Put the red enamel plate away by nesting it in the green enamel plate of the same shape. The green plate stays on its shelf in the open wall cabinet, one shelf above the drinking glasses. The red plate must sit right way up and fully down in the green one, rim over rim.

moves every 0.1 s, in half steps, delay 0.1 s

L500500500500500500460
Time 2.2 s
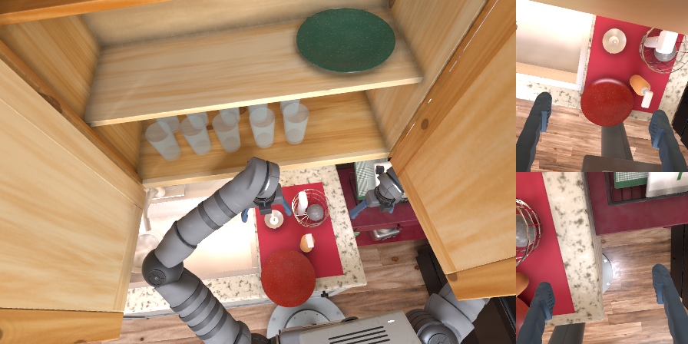C562 R584755335500600500599500513124e659704301 L489707320500600500599500513124e426675276

L517506500500502500460e510496504
L547512502501504499460e524492516
L581524502500506494500e536502534
L606534500502508490500e543520553
L613544495502512479500
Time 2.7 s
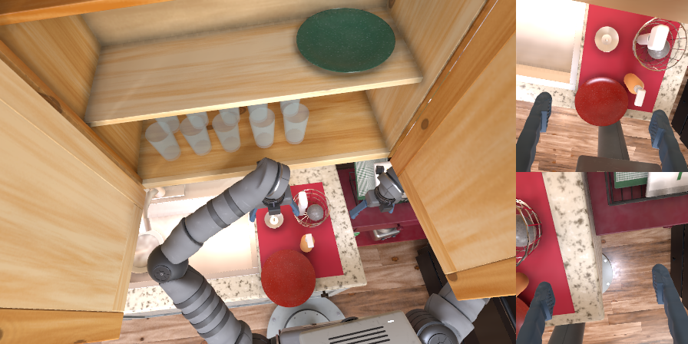C562 R584755335500600500599500513124e659704301 L500711320501600500599499511124e431675281

L609550488503516469500
L589552482502518459460
L562548478500518455464
L534544475499516450500
L510540473499514450500
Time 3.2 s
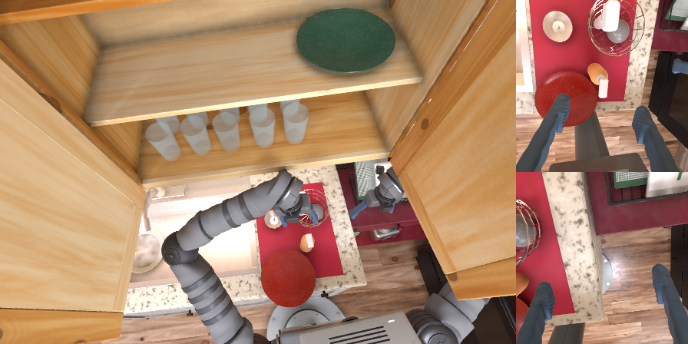C562 R584755336500600500599500513124e659704301 L517721317526596500596474498060e428692290

L492538472499512450500
L480536469496512450500e413630468
L471534467495512452500e416634454
L461534466495512452500e417632438
L451534464493510453500
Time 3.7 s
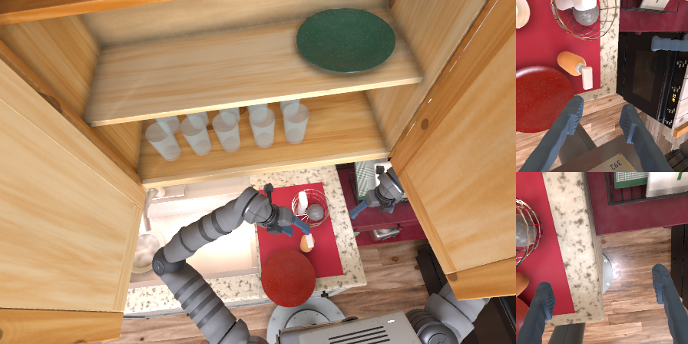C562 R584755336500600500599500513124e659704301 L514728310558581495581442491048e411718284

L442536461491508453500
L434540458489508455500
L425542453486508455500
L418546451486506457500
L417548450483504463500
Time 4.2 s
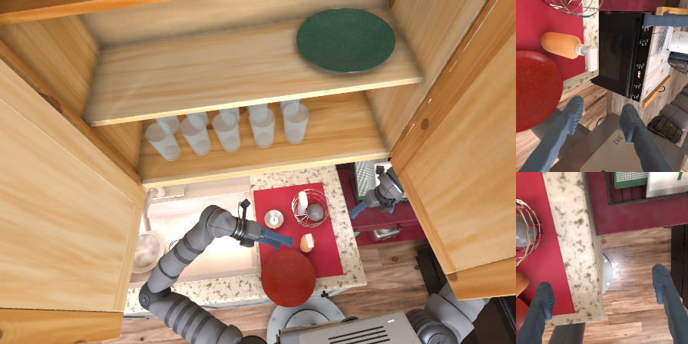C562 R584755336500600500599500513124e659704301 L500737301581557486557418492048e394739258

L427546457485500473500
L444538466487500484500e475508406
L456534473489498491500e491530439
L465532476490498496500e502552456
L466534477492496497500e507566459
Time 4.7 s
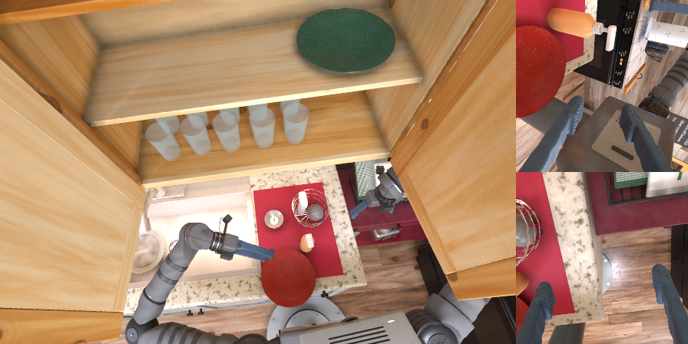C562 R584755336500600500599500513124e659704301 L488745294588544483545410501048e389744238

L468538476493494499500e507564453
L466542474492492500500e508558448
L466548474490488501500e508548439
L469550474491486503500e506536432
L475554474493484504500e505524428
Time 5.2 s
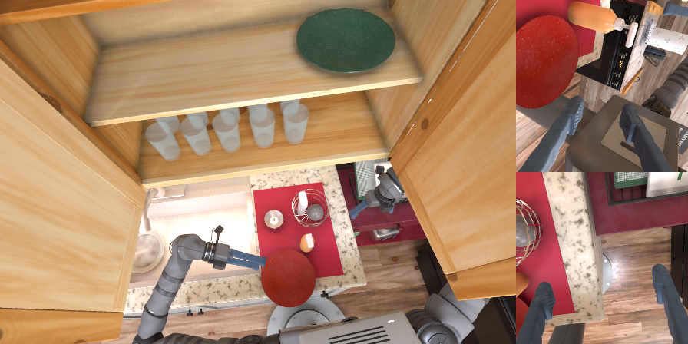C562 R584755336500600500599500513124e659704301 L481754289590542487543410509048e390756226

L476558476494484506500
L479562476494480506500
L483568474494478506500
L488576473496472504500
L490586473497468506500
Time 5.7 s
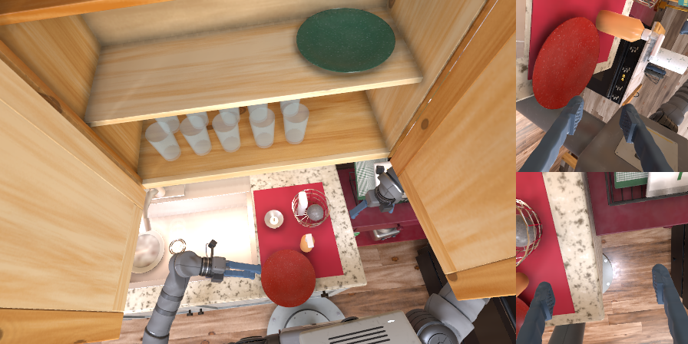C562 R584755336500600500599500513124e659704301 L477767284590544499543412519048e394763208

L492590474497464506500
L495588474499464507500
L499578479500470506500
L500562483500476506500
L500538492
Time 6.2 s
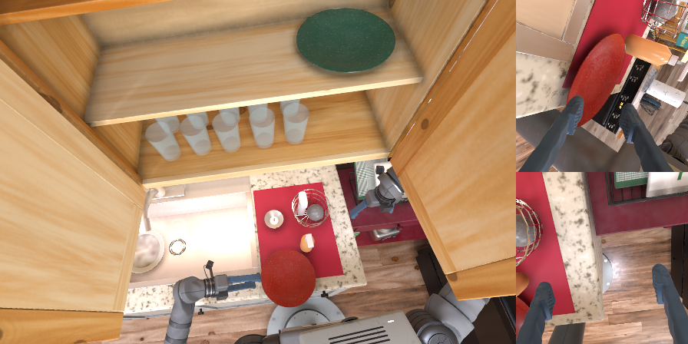C562 R584755335500600500599500513124e659704301 L476784279586547519540413529048e408775186

hold
L500506500499498501500
hold
hold
L501500499
L504510496504502501500
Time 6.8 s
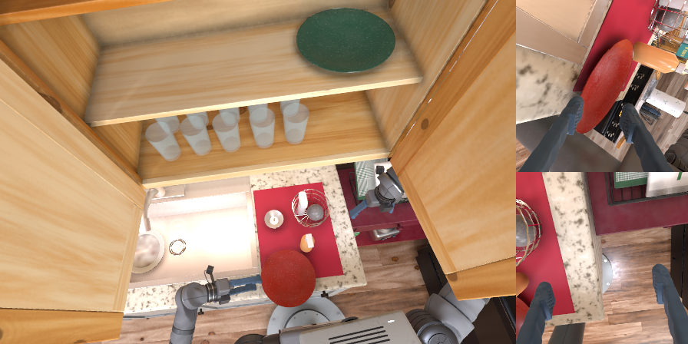C562 R584755336500600500599500513124e659704301 L476786278585548522540414531048e409776184

L510522493508502503500
L518528493513504504500
L525528497514506506500
L534524503513508504500
L537518509511506503500
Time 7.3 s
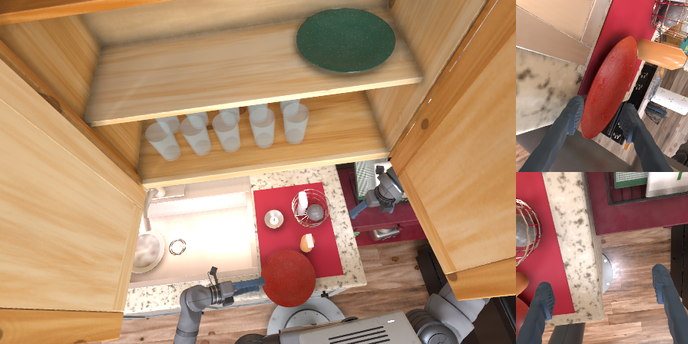C562 R584755336500600500599500513124e659704301 L480791278585548523543413523048e412777182

L537514509508504503500
L534508509
L527506507504502501500
L520504506
L513504504
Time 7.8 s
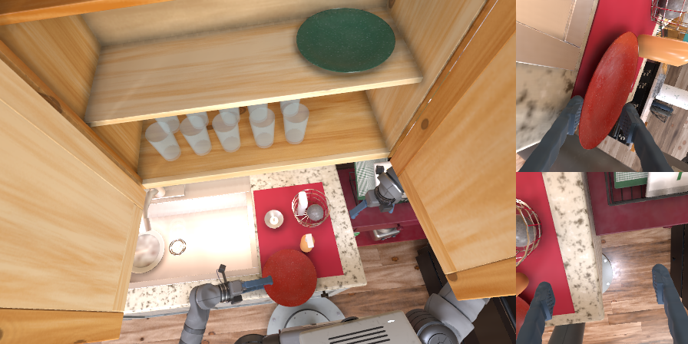C562 R584755335500600500599500513124e659704301 L486793279585548523545413518048e411780185

hold
hold
L503502500500500500460
L501502499499500499460
L501502499499500499460
hold
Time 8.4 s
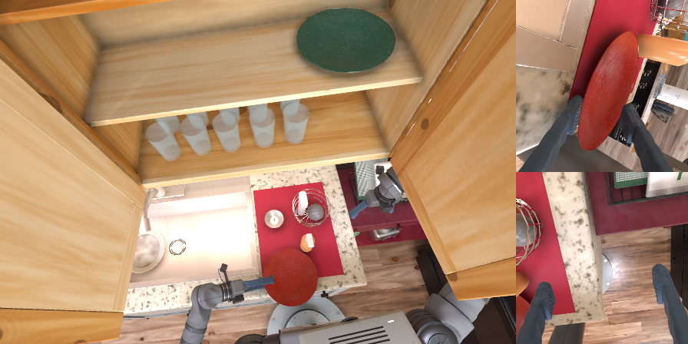C562 R584755336500600500599500513124e659704301 L487793280584549523545413518047e411780186

hold
L500500500500500500470
hold
hold
hold
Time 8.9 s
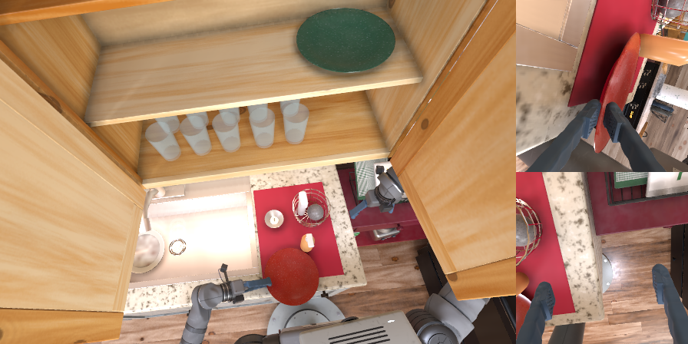C562 R584755336500600500599500513124e659704301 L487793280585548523545413518003e411780186

hold
hold
hold
L501484501500504497500
L503466503497508494500
L503442503496514490500
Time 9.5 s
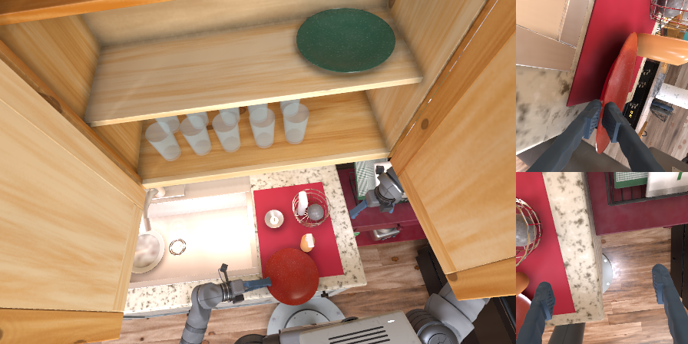C562 R584755335500600500599500513124e659704301 L488791280585547521544412518002e410780187

L503424503494520486500
L501404501494526483500e463490579
L500386503495530480500
L497370503497532477500
L494358503497532475500
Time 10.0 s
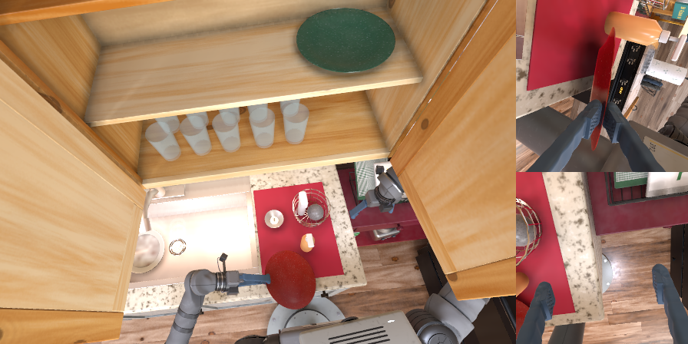C562 R584755336500600500599500513124e659704301 L488771280592539503538409514002e402776205

L493354504499528473500
L494354506500526475500
L497354508503522475500
L501354513502520476500
L506354517503516477500
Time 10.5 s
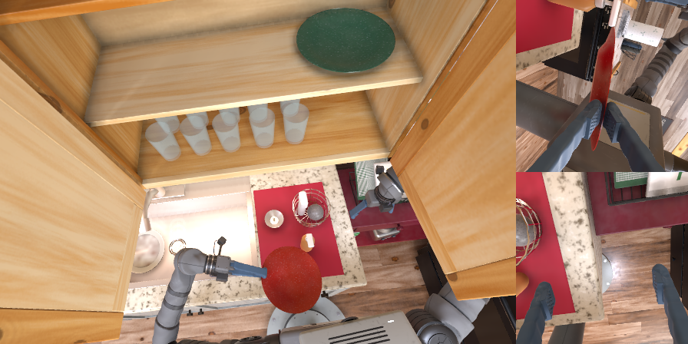C562 R584755336500600500599500513124e659704301 L487741281596524485525403507002e397770226

L510356521503512477500
L514356526503508477500
L517358528503506480500
L522358531502504482500
L527360533502502484500
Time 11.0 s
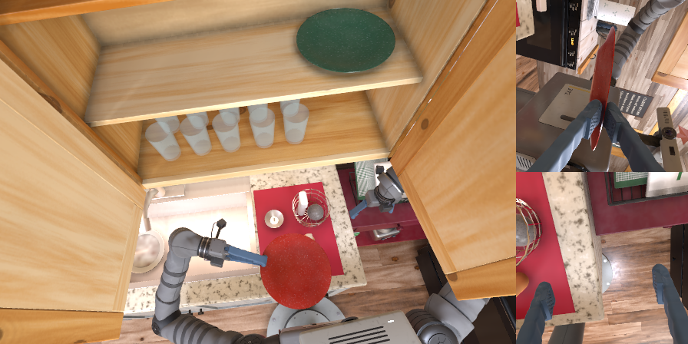C562 R584755336500600500599500513124e659704301 L489712287597512477513401504002e399765251

L532360536502498484500
L534362537502498484500
L536364540502496484500
L538366541500494486500
L539366543502492487500
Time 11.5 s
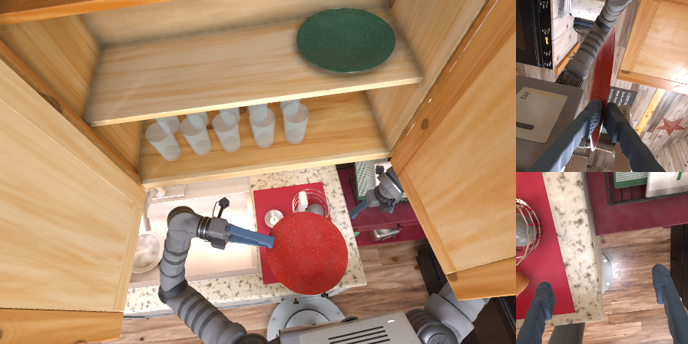C562 R584755336500600500599500513124e659704301 L496683295597504478505400503002e406752274

L539366543500490489500
L541368544500490489500
L543368544500488489500
L543368544500486489500
L543368544500484489500
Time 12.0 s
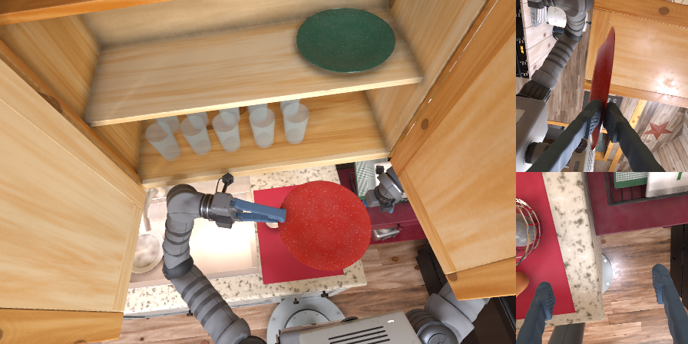C562 R584755336500600500599500513124e659704301 L505655304599499485499400502002e415732289

L542368543500482489500
L542368543502480490500
L543368541502478490500
L543366541502474490500
L542366540502470490500
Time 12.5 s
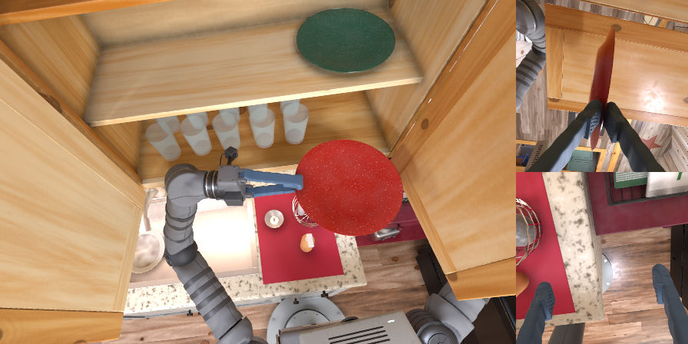C562 R584755336500600500599500513124e659704301 L515628312600494498494400501002e424709294

L539364540502466490500
L536364537502460490500
L535368533502456490500
L528380526503452492500
L521392519503450492500
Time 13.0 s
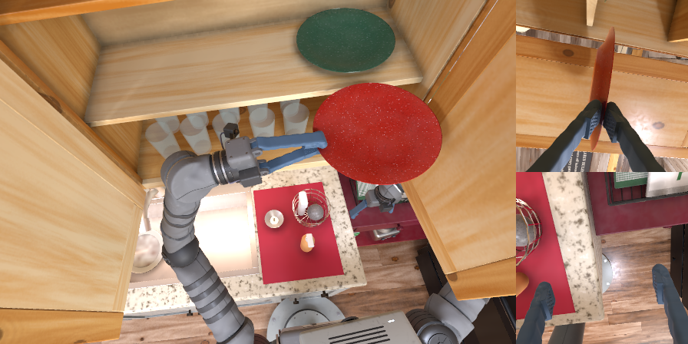C562 R584755336500600500599500513124e659704301 L523601319596490525490400498002e432685289

L513408510504450493500
L504420504504450493500
L499436496504450493500
L492446491504450493500
L486458486504450496500
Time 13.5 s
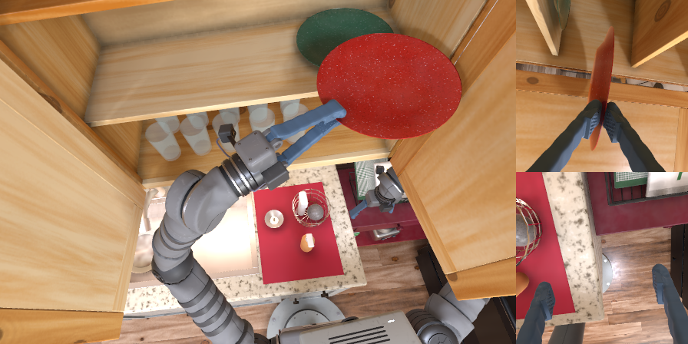C562 R584755336500600500599500513124e659704301 L525585320581486557488401492003e433667276

L485466481503450497500
L480476477503450497500
L478484474503452497500
L475490474503456497500
L476496476503462500500
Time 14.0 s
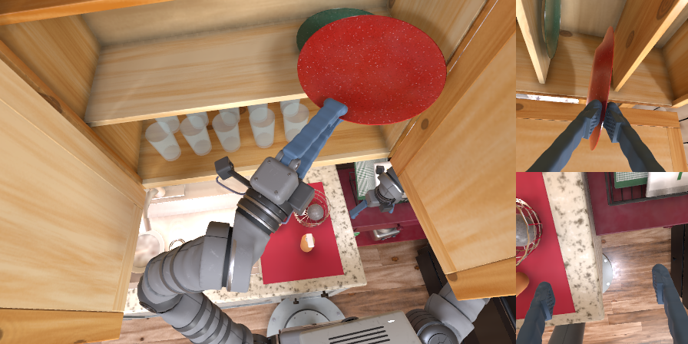C562 R584755335500600500599500513124e659704301 L521579315556484581491401487003e434656260

L479498479503468500500
L483500480503474500500
L487500487501484499500
hold
hold
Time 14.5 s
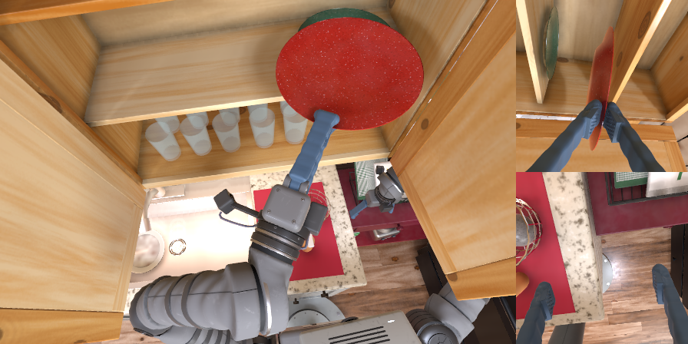C562 R584755335500600500599500513124e659704301 L518579311541483590493401485003e435652252

hold
hold
L501502518
L504504541500498500500
L505508565499498501500
L508510579497500503500
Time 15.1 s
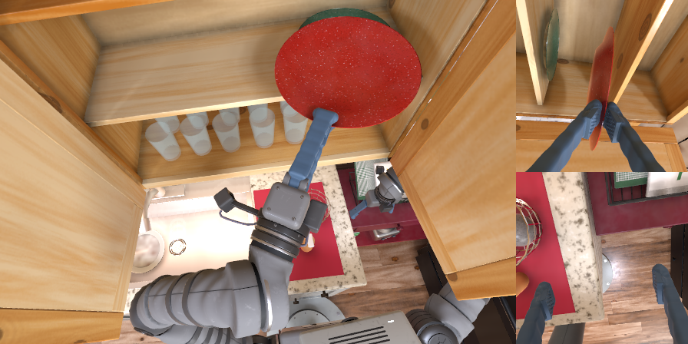C562 R584755335500600500599500513124e659704301 L518580315541484590493401485003e436652255

L506512589496500501500
L509516600496500501500
L513520610494500503500
L517526618494500503500
L520530618491500503500
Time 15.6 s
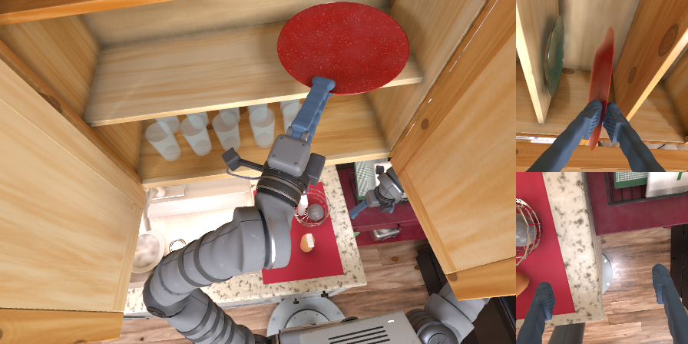C562 R584755336500600500599500513124e659704301 L520583335541489591496401490003e442654264

L524534613491500503500
L527540599491500503500
L529544587493498504500
L525548568491498506500
L522550554489500506500
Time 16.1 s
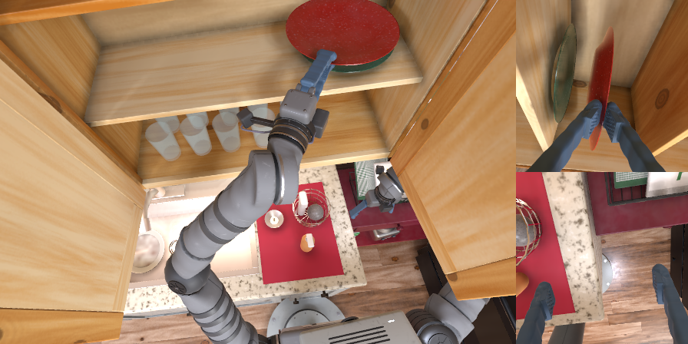C562 R584755336500600500599500513124e659704301 L525591357541497591499400497003e450657274

L517550534490500504500
L510546521491500503500
L504538510494500503500
L501530504494500503512
L500518500
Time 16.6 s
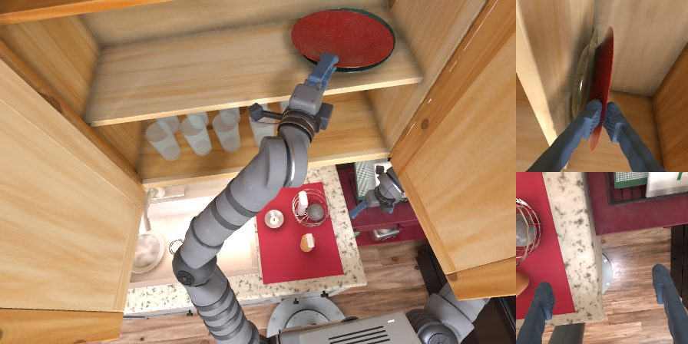C562 R584755336500600500599500513124e659704301 L528601363541504591502400504003e450658276

hold
hold
hold
hold
L500500497499500501500
L494500486
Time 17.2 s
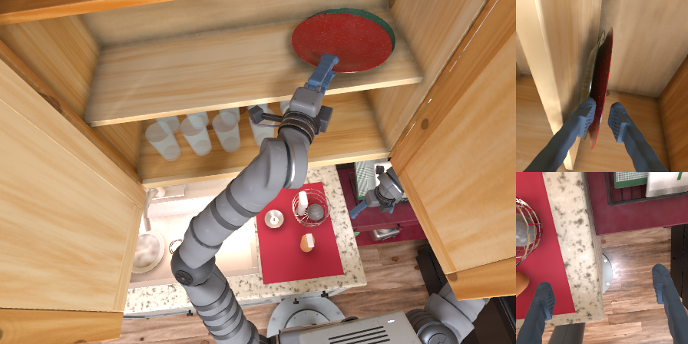C562 R584755336500600500599500513124e659704301 L528603363541506591502400505018e450659276

L489498474496500501500
L483492463494500503500
L482484462493500501500
L488476470494500503500
L492470480
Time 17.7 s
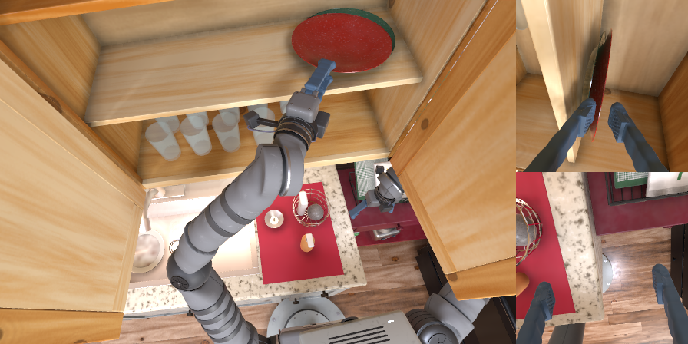C562 R584755336500600500599500513124e659704301 L526601358541509591504400508018e449656272

L497478491
L500488497
hold
hold
hold
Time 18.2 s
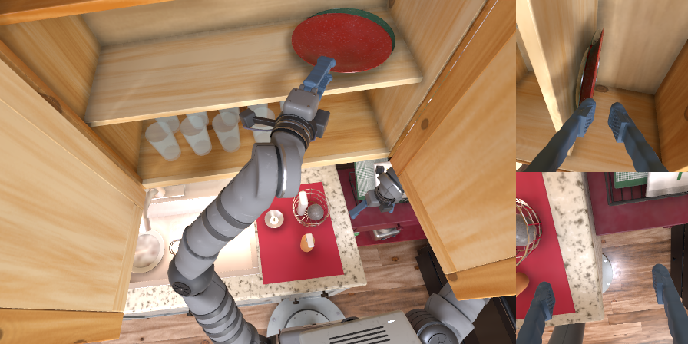C562 R584755336500600500599500513124e659704301 L525598356541510591504401509018e451654271

L506500511
L510500521
L515502530
L515504530
L512506527
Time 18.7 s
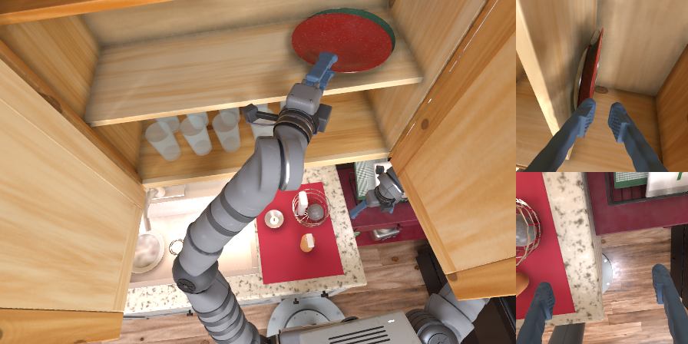C562 R584755336500600500599500513124e659704301 L527598360541511591504401510018e454655273

L511510526500500500500
L510514524
L510516521
hold
L503506506
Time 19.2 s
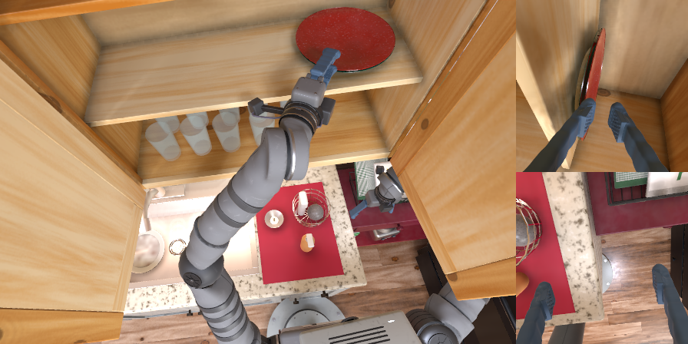C562 R584755336500600500599500513124e659704301 L529600365541511591505401510018e456656275

hold
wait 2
L494492489
L489486477
L481480457
L474478442500500500540
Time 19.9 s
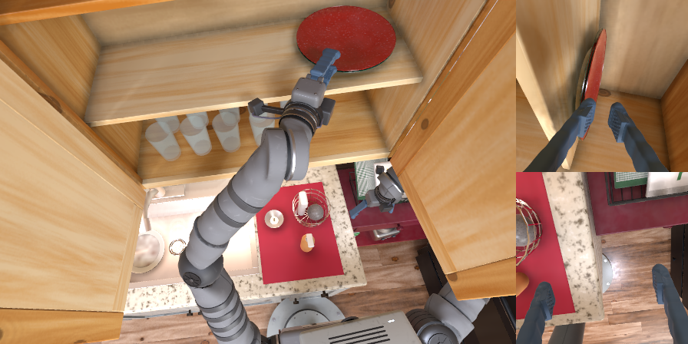C562 R584755336500600500599500513124e659704301 L528599363541510591504401509018e454655274

L467478426500500500540
L460478413501500499540
L460482411501500499537
L461486412
L467490426
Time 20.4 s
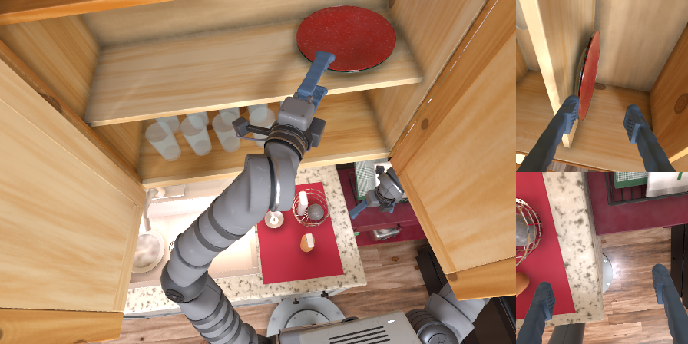C562 R584755336500600500599500513124e659704301 L521595346541509591504400508060e444653265

L474492439
L483496463500500500500
L492498483
hold
hold
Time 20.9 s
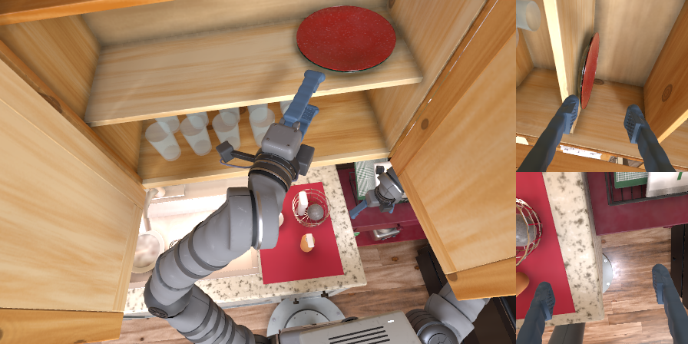C562 R584755335500600500599500513124e659704301 L516594337541509591503400508060e440653261

hold
L501500499
hold
hold
L500500500
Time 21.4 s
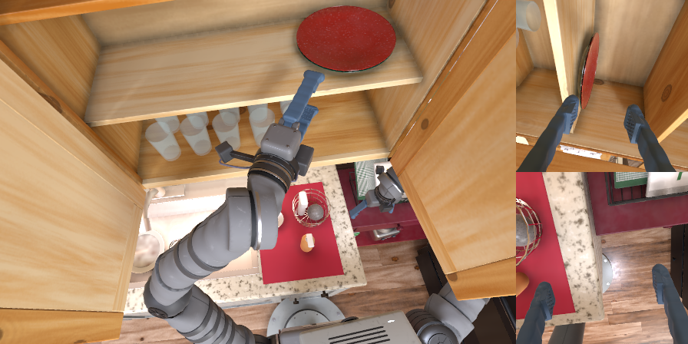C562 R584755336500600500599500513124e659704301 L516594337541509591503400508060e440653261

hold
hold
hold
hold
hold
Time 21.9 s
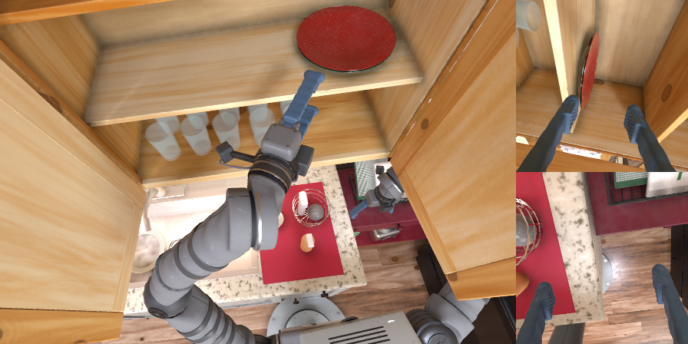C562 R584755336500600500599500513124e659704301 L516594337541509591504400508060e440653261

done
